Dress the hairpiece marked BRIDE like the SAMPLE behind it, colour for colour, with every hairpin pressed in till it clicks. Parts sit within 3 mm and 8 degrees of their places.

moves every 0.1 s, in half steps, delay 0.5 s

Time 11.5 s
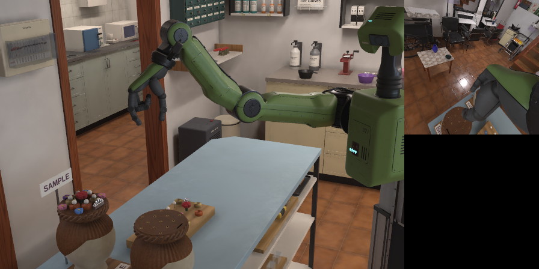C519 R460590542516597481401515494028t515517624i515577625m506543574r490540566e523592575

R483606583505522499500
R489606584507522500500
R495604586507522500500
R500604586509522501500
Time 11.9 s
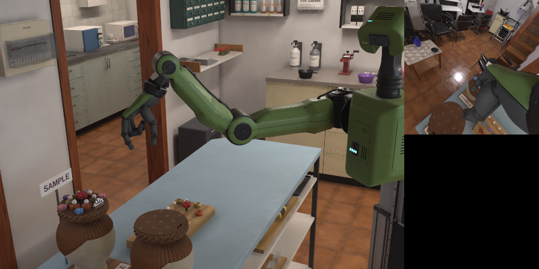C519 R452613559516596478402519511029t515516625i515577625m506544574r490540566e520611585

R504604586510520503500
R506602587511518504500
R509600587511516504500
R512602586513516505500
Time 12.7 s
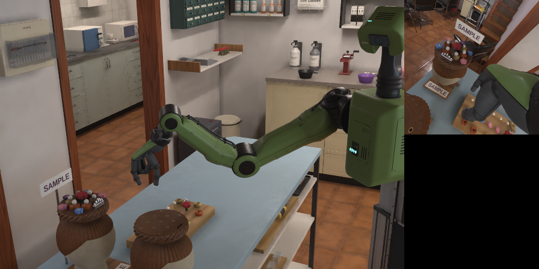C519 R451658595508599486410513542029t515516625i515577625m506544574r490540566e529646609

R505614554509498505500
R503608539506494506500
R501588522502494504500
R503562511502494501500
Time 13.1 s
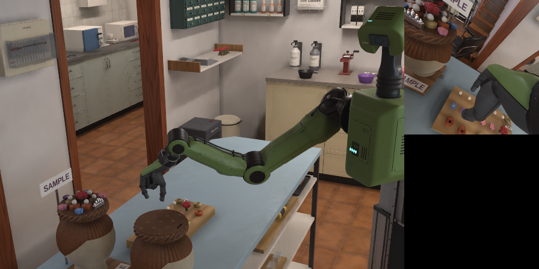C519 R453681613503600495413505550029t515516625i515577625m506544574r490540566e540658622

R501530503
hold
hold
hold
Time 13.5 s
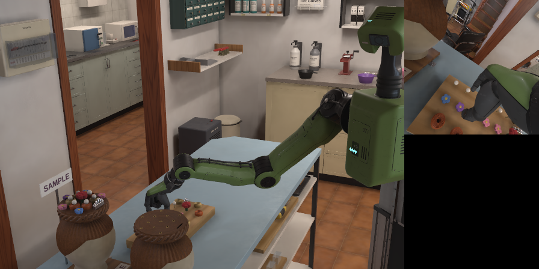C519 R453701622500600500412500547029t515516625i515577625m506544574r490540566e546663627

hold
hold
hold
hold
hold
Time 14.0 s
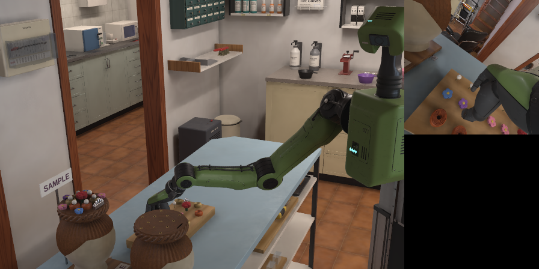C519 R453707622500600500411500546029t515516625i515577625m506544574r490540566e548664627

R500512500501496503500t500507500i500496501
R500524500502492504500
R500534500502492504500t500506500i500495500
R500534500501492503500t500505500i500493500
R500526500t500505500i500493500
R500516500i500494500
R500506500500498500500t500505500i500493500
Rt500505500i500493500
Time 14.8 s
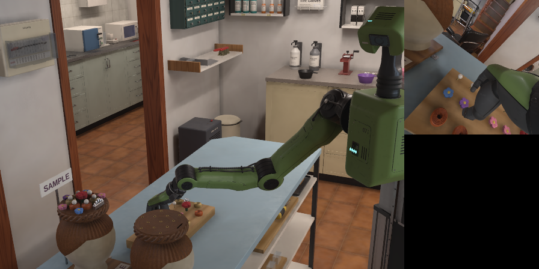C519 R453710622498600501409498542022t515522625i515575626m506544574r490540566e549665627

Rt500505500i500493500
Rt500502499i500496499
Rt501512496i502487495m500500499r500500498
Rt502523492i504478491m500500497r500500497
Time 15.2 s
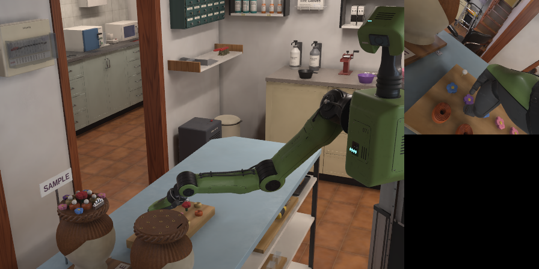C519 R453715622497600501408497540013t515527625i515567626m506544574r490540566e550666627

Rt503530489i505472488r500500497
Rt503529489m500500497r500500497
Rm500500497r500500497
R501502503t504528489m500500497r500500497
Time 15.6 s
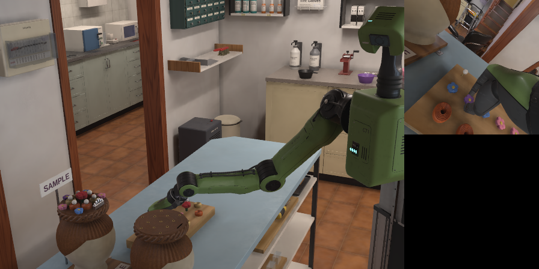C519 R453715622497600501408497539010t515528625i515563626m506544574r490540566e550666627

Rm500500497r500500497
hold
R500502500500500500500t505527489m500500497r500501497
hold
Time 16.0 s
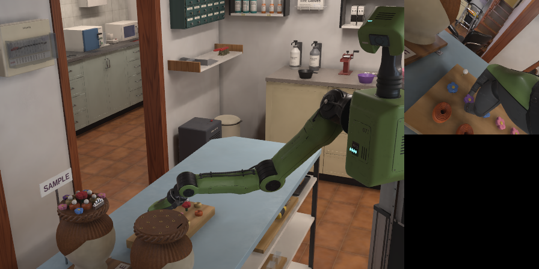C519 R453715622497600501408497539007t514530624i517562626m506544571r490540562e550666627

R500492500500502500500m500500497
R500476500500504500500m500500497r500501499
R500456500500506500500
R499440497500506500500
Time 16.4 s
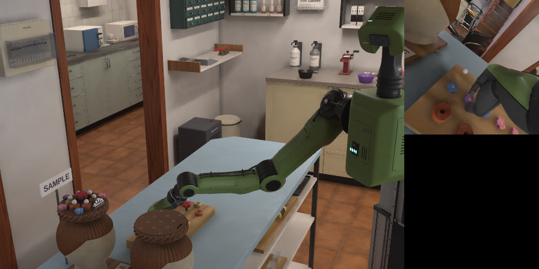C519 R453715623497600501408497539007t514531624i517562626m506544568r490540559e550666627

R496422484
R493402465499500502500
R492392447499494502500
R493390433500486500500
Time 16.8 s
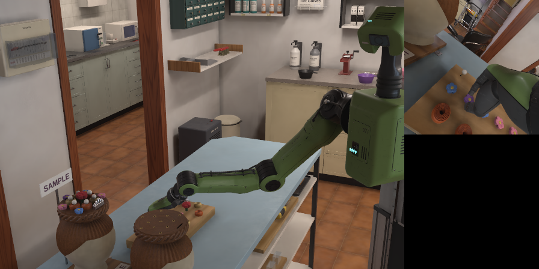C519 R453712623497600501409497541007t515531624i517562626m506544564r490542557e550666627

R494394424498482499500t506527489m500501500r500501499
R494396420498478499500
R496402414500474500500
R499404408499470502500
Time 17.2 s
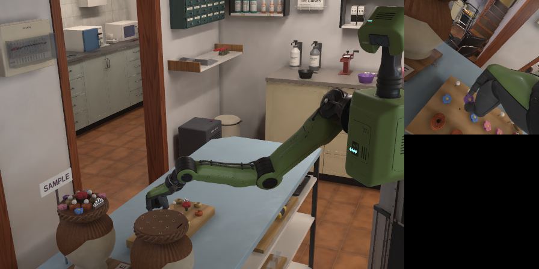C519 R452694618496600501409496542007t515531624i517562626m506544563r490542556e546663626

R503408404499468502500
R504414400500466500500
R504424395502464501500
R505434386502460501500
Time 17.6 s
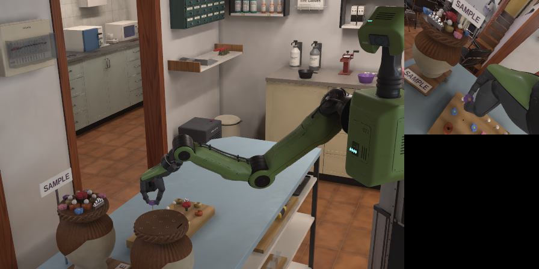C519 R451674604496600500405497531007t516531624i517562626m506545563r490543556e540658618

R507456383502460501500
R506486385501462498500
R503514409501472498500
R500534449501486498500
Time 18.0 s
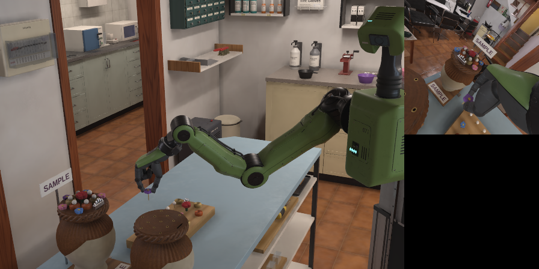C519 R451652581496600499400496505007t517531624i517562626m506545563r490543555e531649600

R501534479500494500500
hold
hold
R501500498
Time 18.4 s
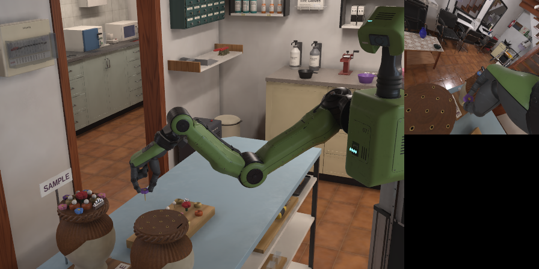C519 R452646558496600499403496477007t517531624i517562626m506545563r490543555e530643586

hold
hold
R494506510500504500500
R490510517500506500500
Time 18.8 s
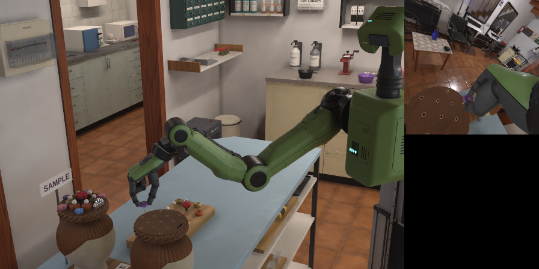C519 R452651554497600499404497472007t517531624i517562626m506545563r490543555e532645585

R491514515500506500500
R495516509
R499516502
R500514500
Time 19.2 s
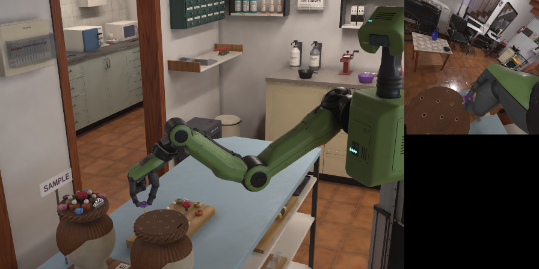C519 R452651553497600499404496472007t517531624i517562626m506545563r490543555e532645585

hold
R500504500
hold
hold
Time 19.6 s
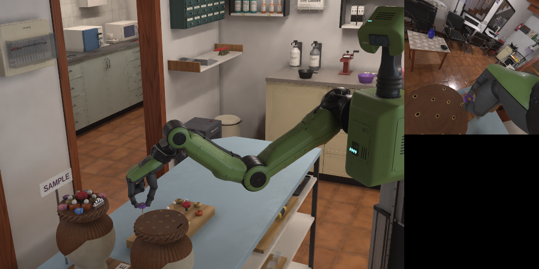C519 R450654556497600499403497476007t517531624i517562626m506545563r490543555e532646587

hold
R501504498t503527489i504472487
R501508498
R501512498501498498500
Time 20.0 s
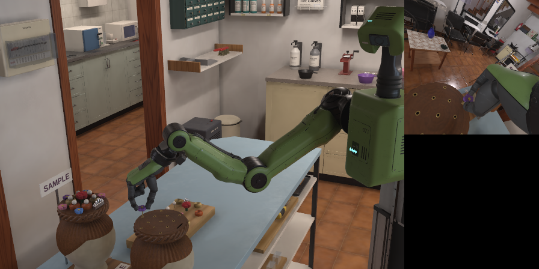C519 R450655556497600499403496476007t517531624i517562626m506545563r490543555e532647587

R500512500
R500514500503498499500t501527490
R500516500
R500516500
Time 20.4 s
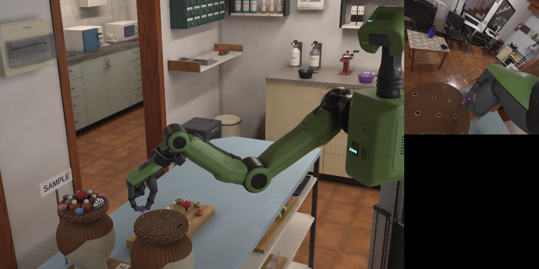C519 R450656556497600499403496476007t518531624i515562625m506545563r490543555e533647587

R500516500
R500518500
R500522500
R500526500
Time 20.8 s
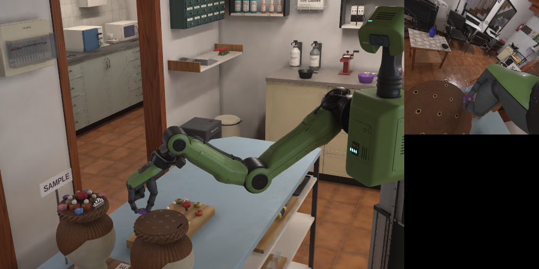C519 R450658556497600500403497474008t517531624i515562625m506545563r490543555e533648587

R500528500
R500526500
R502528501
R502532501
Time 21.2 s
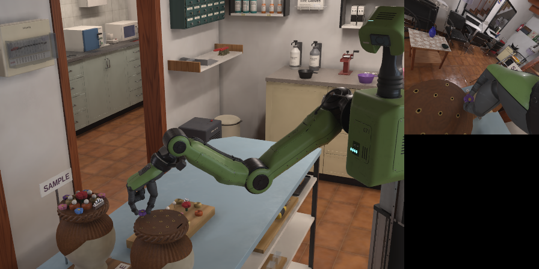C519 R450659556496600500403496474008t517530624i515562625m506545563r490543555e533648587

R499536502
R499542502
R496504500501500498500
hold
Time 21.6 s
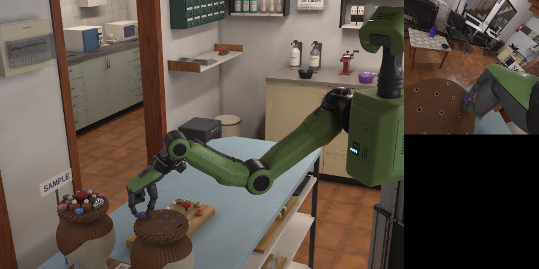C519 R450661556496600500403496474007t516531624i515562625m506545563r490543555e534649587

hold
Rt502528489i505474489
R499506502500500500500
hold
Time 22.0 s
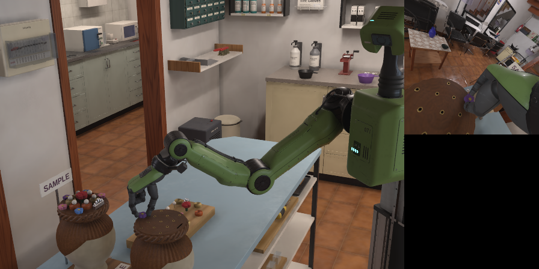C519 R450661556496600500403496474007t516531624i515563625m506545563r490543555e534649587

R501506503501500498500t501516495i503484495
Rt500501500i500498500
R500508500t500498500i500501500
Rt500497500i499502499
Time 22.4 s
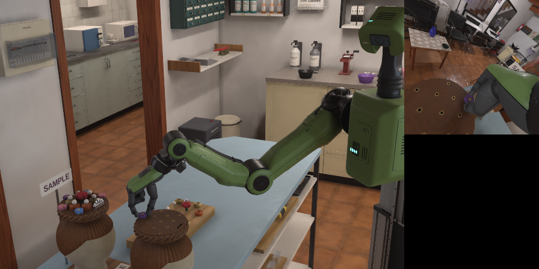C519 R450661556496600500403496474008t516530624i515562625m506545563r490543555e534649587

Rt500496500i500503499
Rt500492500i500506499m500500502r500499502
R500496500t500482500i500515500m500498504r500499505
R502476501t500477500i500515500m500498508r500499506
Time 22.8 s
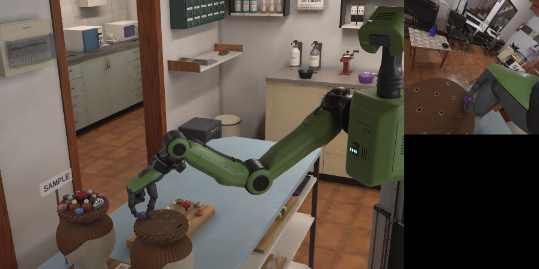C519 R450661556497600500403497474010t516529624i515564626m506545563r490543555e534649587

R501456517501504498500t500483500m500499507r500499505
R501446549500514496500t500496500i500504500m500500506r500499505
R505458582500526493500t500503500m500501504r500499504
R507486609502538489500r500499503
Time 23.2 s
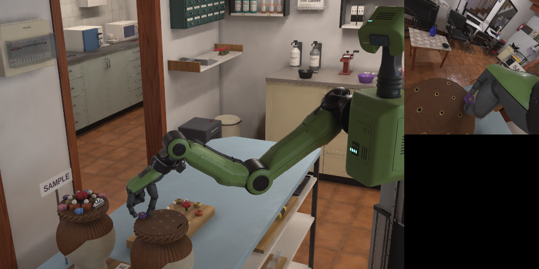C519 R450661556497600500403497474014t516527623i515568625m506545564r490543557e534649587

R511518623501544487500
R512540624502546485500
R515554619504544486500
R519560613505544487500
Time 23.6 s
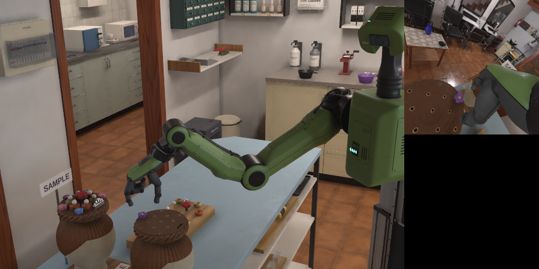C519 R451652565500600501401500484038t515509624i515582625m506543573r490541564e530645591

R522566611505544487500
R525570610507542488500
R528570610508540491500
R530570606510540492500
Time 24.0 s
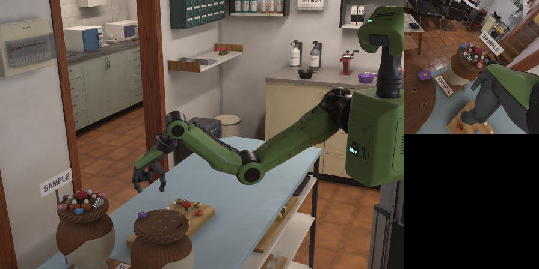C519 R454657588509600500401509513036t516512624i515582625m506544574r490540566e530647603

R533568606511538493500
R537568606513536494500
R540566605513536494500
R544564606514536497500
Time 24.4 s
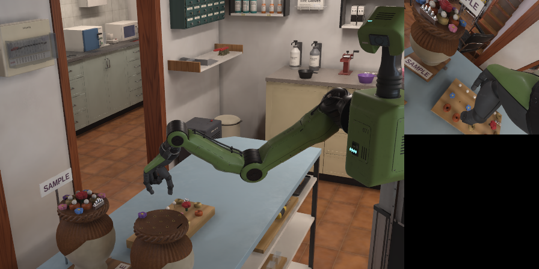C519 R459673614519598500414517547036t516512624i515582625m506544574r490540566e536653621

R547560605515534498500
R550558604515532498500
R552554601517528499500
R552548596517526499500
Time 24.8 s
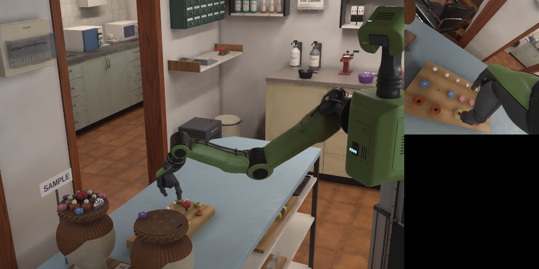C519 R466686633524597502429516568036t516512624i515582625m506544574r490540566e541656630

R544538582514522499500
R533526562512516500500
R522516537507508500500
R511506516
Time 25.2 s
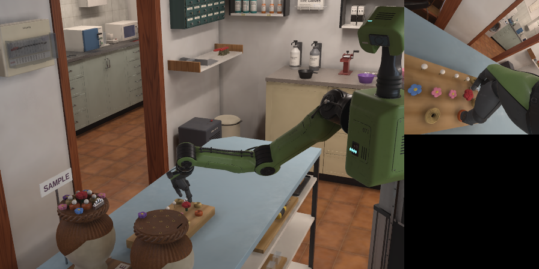C519 R478701658527596507450508586036t516512624i515582625m506544574r490540566e551658644

hold
R501498498500500500500
hold
R500504500500498500500t499505500i500495500
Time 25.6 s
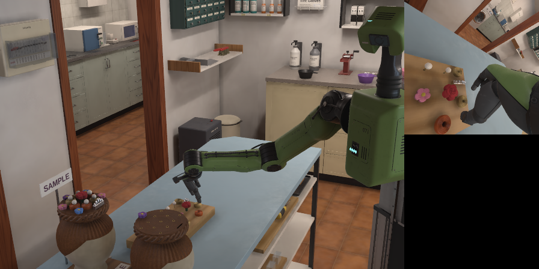C519 R485707672528595511461500592036t516512624i515582625m506544574r490540566e556658650

R500516500500492500500
R503528499500486500500i500495500
R501532498500482500500t500503500i500495500
R500530500500484500500t500503500
R500520500500488500500t500504500i500496500
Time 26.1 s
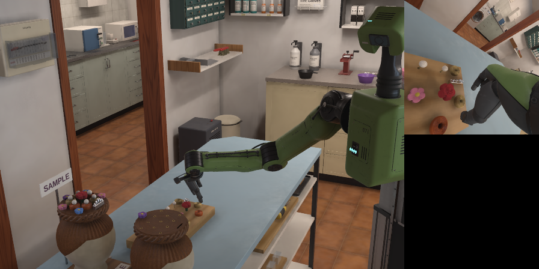C519 R485707673529595512461500592035t515512624i515581625m506544574r490540566e556658651

R501512498500492500500i500496500
Rt500504500i500496500
Ri500496500
Rt500503500i500496500
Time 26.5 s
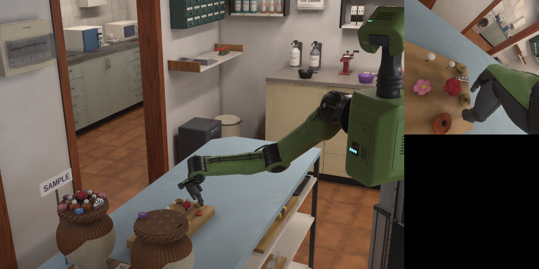C519 R486713673527595515451500587026t515518624i515574625m506544574r490540566e559660651

Rt500503500i500496500
Rt500503500i500496500
R500500500t500503500i500496500
Rt500500501i500498500
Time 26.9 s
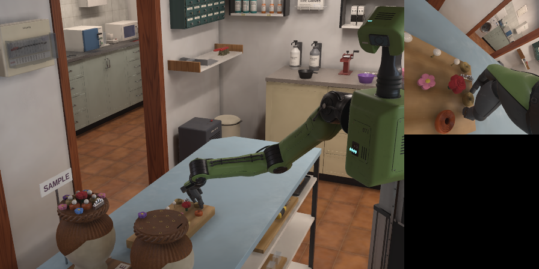C519 R486715673527595516448500585020t515522624i515570625m506544574r490540566e560661651

R500492500500504500500t500490501i500514500
R500478500500512500500t500485500i500520499
R494462494t500488499i499516499
R490448485501500498500t500495500i500505500
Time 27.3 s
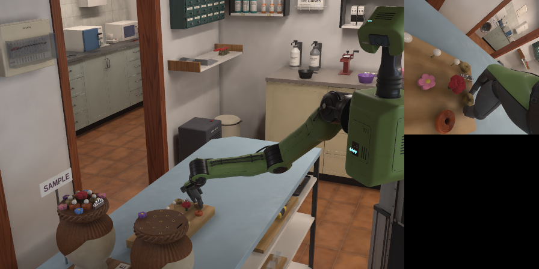C519 R486715673527595516448500586016t515524624i515566625m506544574r490540566e560661651

R487448471502480497500i500498501
R483456455502460497500t500501500
R484474441502448497500
R484490432501444498500
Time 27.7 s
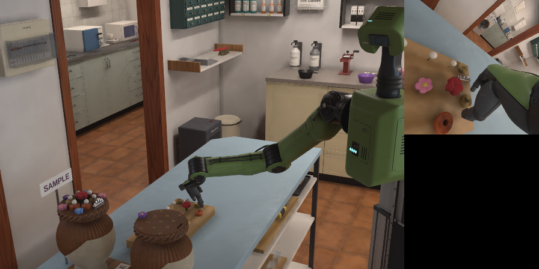C519 R485711672527595515453500588036t515512624i515583625m506544574r490540566e558660651

R487508427500448500500
R487520427496452502500
R491526437496462502500
R494524452495476501500
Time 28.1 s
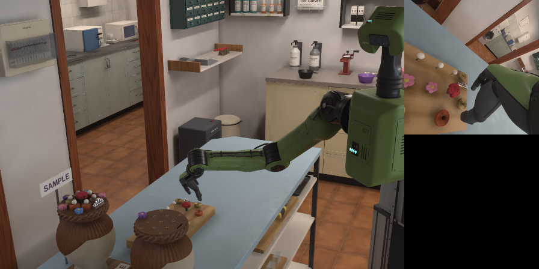C519 R482702665526594521436500577036t515512625i515581626m506544574r490540566e558659652

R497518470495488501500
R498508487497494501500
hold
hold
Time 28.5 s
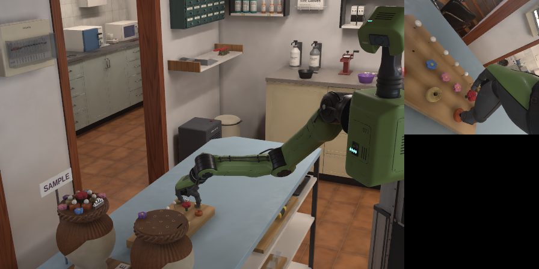C519 R479705650515595529411500546035t515512624i515581626m506544574r490540566e564665649

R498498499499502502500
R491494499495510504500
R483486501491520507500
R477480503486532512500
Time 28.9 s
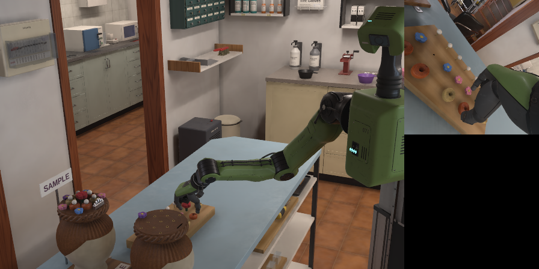C519 R478707646513595528409500540035t515512624i515581626m506544574r490540566e565666648

R477476503482544515500
R488476504481552517500
R501480503481554517500
R516490505485554514500
